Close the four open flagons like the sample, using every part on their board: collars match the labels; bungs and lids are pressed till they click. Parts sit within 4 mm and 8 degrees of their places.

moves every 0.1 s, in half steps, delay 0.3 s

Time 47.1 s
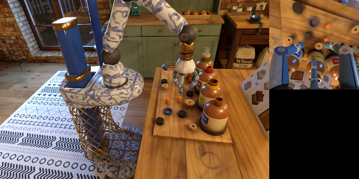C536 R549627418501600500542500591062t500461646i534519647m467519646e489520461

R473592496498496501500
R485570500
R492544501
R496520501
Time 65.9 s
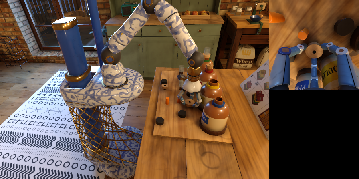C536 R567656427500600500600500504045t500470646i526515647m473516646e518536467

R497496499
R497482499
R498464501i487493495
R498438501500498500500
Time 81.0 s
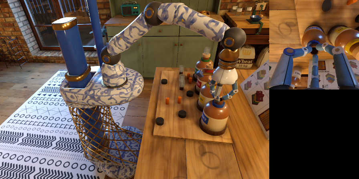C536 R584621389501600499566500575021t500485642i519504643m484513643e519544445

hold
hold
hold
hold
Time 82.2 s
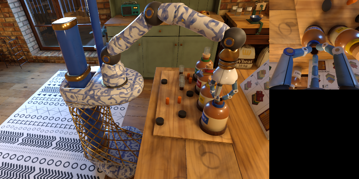C536 R584621389501600499566500575021t500485642i519504643m484514643e519544445

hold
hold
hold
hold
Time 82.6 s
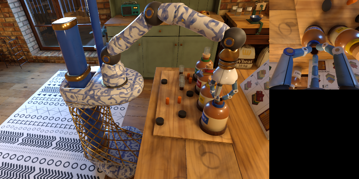C536 R584621389501600499566500575021t500485642i519504643m484514643e519544445

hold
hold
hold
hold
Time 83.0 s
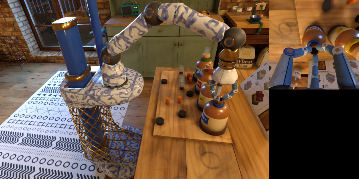C536 R584621389501600499566500575021t500485642i519504643m484514643e519544445

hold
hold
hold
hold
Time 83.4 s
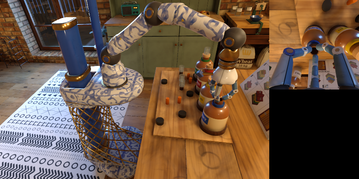C536 R584621389501600499566500575021t500485642i519504643m484514643e519544445

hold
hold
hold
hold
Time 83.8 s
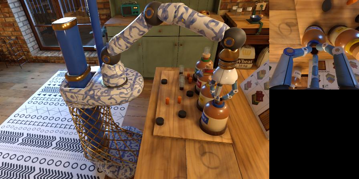C536 R584621389501600499566500575021t500485642i519504643m484514643e519544445

R496512501t500523486i466485474m531478475
R496510501t500514492i475490485m522483485
R496506501t500498501i494500498m504494498
R496504501t500487504i506510503m491501503
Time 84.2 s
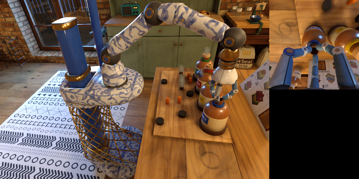C536 R584621389501600499566500575021t500485642i519504643m484514643e519544445

R496502499t500485504i508512503m489502503
R496498499t500483504i511512504m487503503
R496480499500502500500t500491502i506507502
R495460504t500499501i502502501m498501501
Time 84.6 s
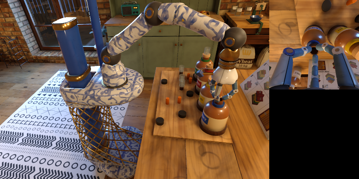C536 R584620389501600499566500575026t500480644i519507644m482513644e519544445

R494450513500504500500t500502500i499500500m501500500
R491450526500504500500
R487460557500504500500e506492532
R480476588500504500500t500501500
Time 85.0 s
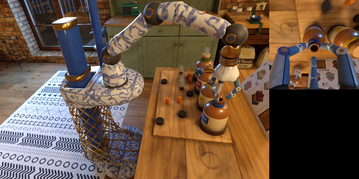C536 R584613390501600499567500574047t500469647i527516647m473515647e518542445

R478492608501506502500
R476504610501506502500
R478512610
R479514612503504501500
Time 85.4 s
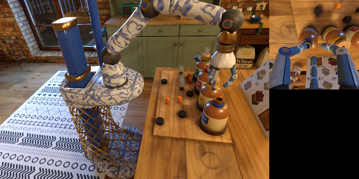C536 R582607403501600499569500572045t500470647i526516647m473515647e512533457

R478516610503506501500
R478518610501506502500
R476518610501504502500
R476520610501504502500
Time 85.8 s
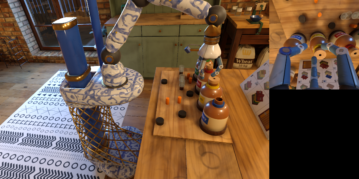C536 R578610426501600499572500570045t500470647i526516647m473515647e502526467

R478526608503504501500e508506537
R479532605503504501500
R478538603500504500500
R479546599500504500500
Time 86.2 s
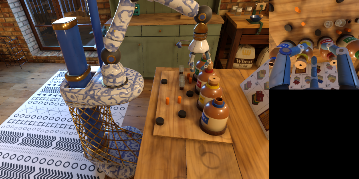C536 R574614449500600499574500567045t500470647i526516647m473515647e495522474

R481556586503504501500
R485564572
R489568550502502499500
R491570532
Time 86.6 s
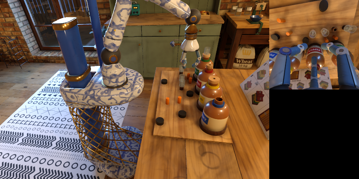C536 R570623470500600499576500565045t500470647i526516647m473515647e494522480

R495556516
R495538506500500500500
R494518502
R496506501
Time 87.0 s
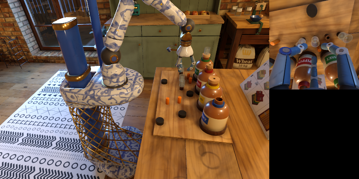C536 R569637480500600500577500564045t500470647i526516647m473515647e499525484

hold
hold
hold
hold
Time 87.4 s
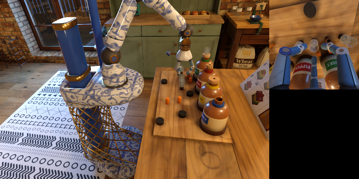C536 R569640480500600500577500564045t500470647i526516647m473515647e500526485

hold
hold
hold
hold
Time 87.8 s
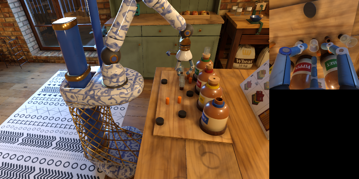C536 R569640480500600500577500564045t500470647i526516647m473515647e500526485

hold
hold
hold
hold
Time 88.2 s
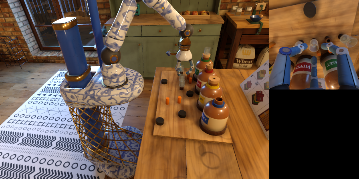C536 R569640480500600500577500564045t500470647i526516647m473515647e500526485

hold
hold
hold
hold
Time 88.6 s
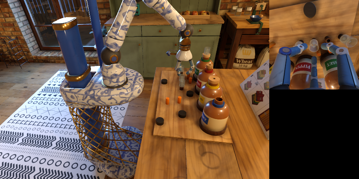C536 R569640480500600500577500564045t500470647i526516647m473515647e500526485

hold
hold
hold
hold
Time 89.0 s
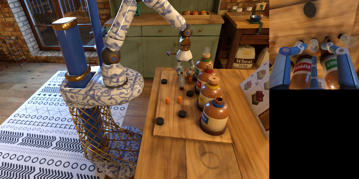C536 R569640480500600500577500564045t500470647i526516647m473515647e500526485

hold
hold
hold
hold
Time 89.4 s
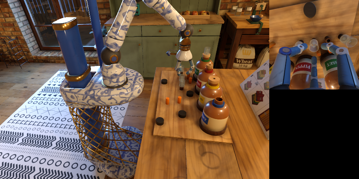C536 R569640480500600500577500564045t500470647i526516647m473515647e500526485

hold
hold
R495488497t500497500i502501500m498501500
R494472495500502500500t500492500i507504500m493504500
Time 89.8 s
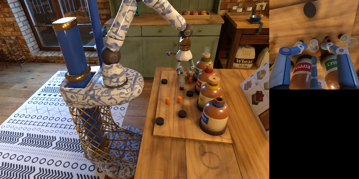C536 R569640480500600500577500564045t500470647i526516647m473515647e500526485

R491452490499510498500t500486500i511506500m489507500
R486442483499522498500t500483500i515508500m485509500
R480438471501528497500t500482500i516509500m484509500
R475442455501530497500m488507500
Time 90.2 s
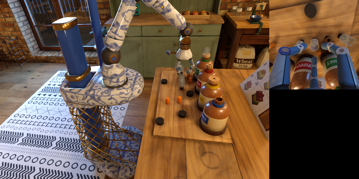C536 R568636479500600500578500563053t500465647i530518647m470517647e497524483

R470452438502530499500
R467462429502532499500
R467472422501532497500
R464480421499534498500
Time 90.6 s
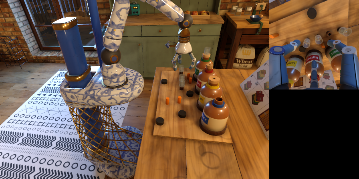C536 R564623470502600501590497543092t500445647i547527647m453527647e487519478

R464484419500534500500
R466486419502536499500
R466488419502536499500
R464488419501536497500
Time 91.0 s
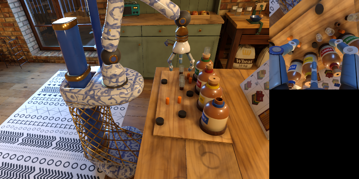C536 R558618456504600502597495523094t500445647i547527647m452528647e479517472

R464486419501536497500
R464486419504538499500
R466486419504538499500
R466486419502538499500e546508498
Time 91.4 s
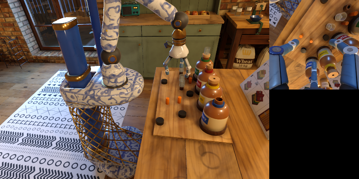C536 R550615436507600503600494494094t500445647i547527647m452528647e475516468

R462488420502538499500e549510497
R461488422504538499500e551512494
R457488424504540499500
R451490425504540499500
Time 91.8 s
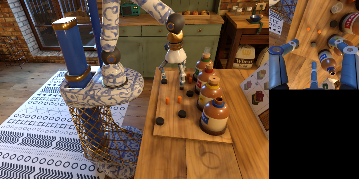C536 R543612419508600504594493466094t500445647i547527647m452528647e477516466

R446492429504538499500
R443492432504538499500
R438492436504538499500
R434494439504538499500
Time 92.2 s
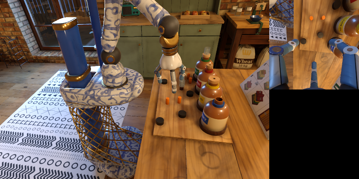C536 R535610404511599505582494443094t500445647i547527647m452528647e479517463

R429496443504538499500
R426498446506538500500
R422498453506536500500
R421500456506536500500
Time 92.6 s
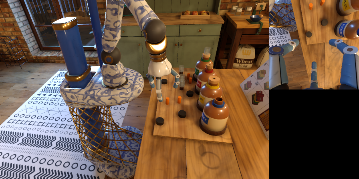C536 R522608391513599505563495423094t500445647i547527647m452528647e481518460

R418500459504536501500
R418502459504536501500
R418502461506534500500
R416502462506532500500e533522454
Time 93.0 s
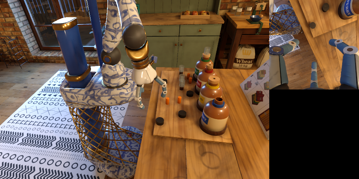C536 R504608380515599506537500407094t500445647i547527647m452528647e483520454

R416502462506532500500
R418502461506532500500
R418502461506530500500
R423504462504530501500
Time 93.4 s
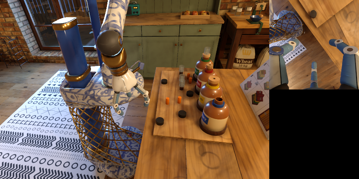C536 R489607373517598507516504401094t500445647i547527647m452528647e486523445

R436504470504528501500
R453502479504526501500
R474502490504516499500
hold
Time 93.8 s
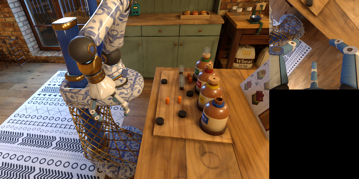C536 R473608365519598507494509401094t500445647i547527647m452528647e486527434

hold
R498502501
hold
hold
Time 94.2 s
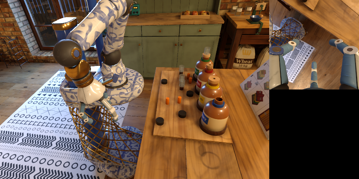C536 R469608363520598508484511402094t500445647i547527647m452528647e485529431

hold
R497504499
hold
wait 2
R486500496498504513500
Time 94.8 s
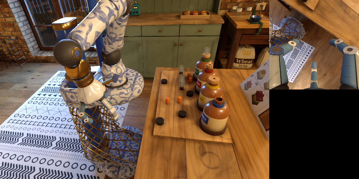C536 R469608363520598508484511402094t500445647i547527647m452528647e485529431

R474498490497508524500
R462496485495510531500
R451494478496512533500e546522494
R442492475494512535500
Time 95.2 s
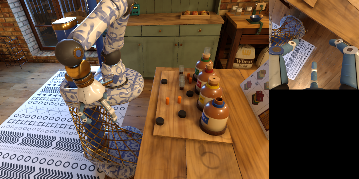C536 R466607362512599506481508402094t500445647i547527647m452528647e487529432

R439494473493512538500
R437494474491512537500
R437494474491512537500
R440494475491512537500
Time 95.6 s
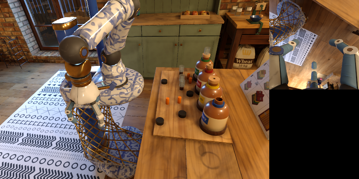C536 R454605357487599502472498404094t500445647i547527647m452528647e493533429

R444496476490510535500
R455498483489510533500
R467500488490508528500
R483502493493504519500
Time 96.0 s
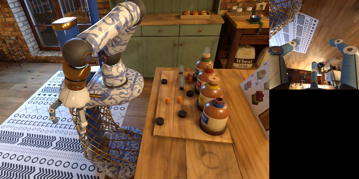C536 R440603351460592497466482408094t500445647i547527647m452528647e498538425

hold
R496502501
hold
hold
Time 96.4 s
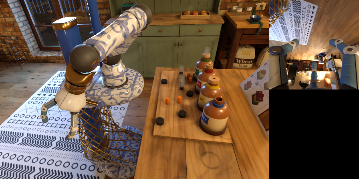C536 R437603350450587495465475410094t500445647i547527647m452528647e503542425

hold
R496512499505492496500
R494524500508482493500
R490536501510476493500e500502500
R489544504512474492500e499502496
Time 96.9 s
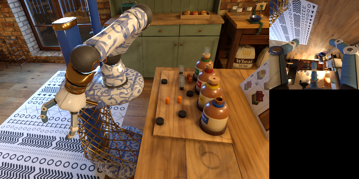C536 R437604350452587495469478408094t500445647i547527647m452528647e502541425

R486552502512472490500e496502493
R485558500512472490500e491502492
R485560500510472491500e489502491
R486560502510470491500
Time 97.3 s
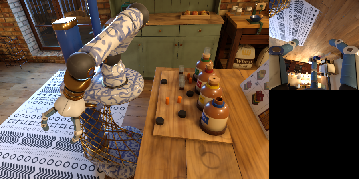C536 R435612350457590494484486402094t500445647i547527647m452528647e498540423

R486560502510470491500
R485560500510468491500
R485560500510468491500
R484560503507468489500
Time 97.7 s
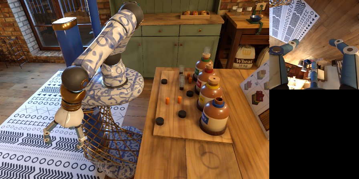C536 R433627350465593493507496400094t500445647i547527647m452528647e492539420

R486560502507466489500
R486560502507464489500
R485560500507464489500
R484560501505464490500
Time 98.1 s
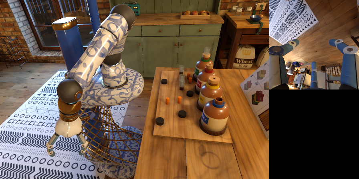C536 R430639350473596492531501405094t500445647i547527647m452528647e484539416

R484560501503464491500
R486560502503464491500
R486560502503464491500
R485560500503464491500
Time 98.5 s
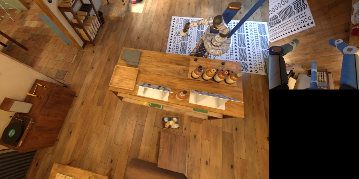C570 R643838579492598519412502452094t500445647i547527647m452528647e701729530

R502560516490462497500
R502560516491462499500
R504562516490462502500
R501560515490462502500
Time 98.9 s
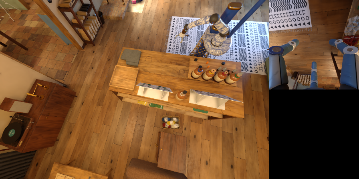C570 R644851581491599511428501430094t500445647i547527647m452528647e697733542

R502560516490462502500
R502560516491464504500e486534542
R504562516491464505500
R501560515491462505500
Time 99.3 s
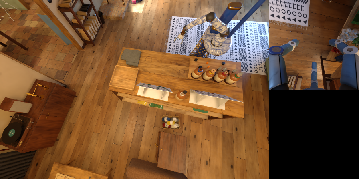C570 R644864584490599501451496413094t500445647i547527647m452528647e694739555

R502560516491462505500
R502560516492464507500
R501562515492466507500
R501562515492466507500
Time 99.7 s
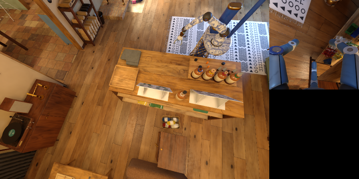C570 R645877586488599492476489403094t500445647i547527647m452528647e692748568

R502562516493466509500
R504560516493466509500
R504560516495468508500
R502562516495468510500
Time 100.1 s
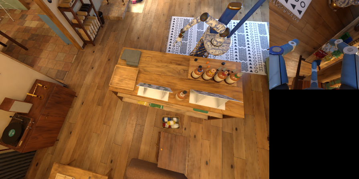C570 R645889589487598483503483402094t500445647i547527647m452528647e693760581

R502562516493468511500e515562539
R502562516493470511500e522572547
R502562516493472511500e527574543
R502562516494472513500e525572533
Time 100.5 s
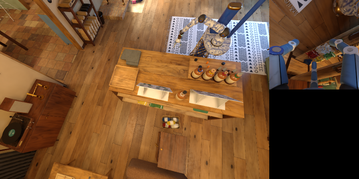C570 R646904591487596474530479407094t500445647i547527647m452528647e696775591

R501556515496474512500
R500550513496474512500e521564516
R500540513496474512500e525558516
R500530513495478510500e521548509
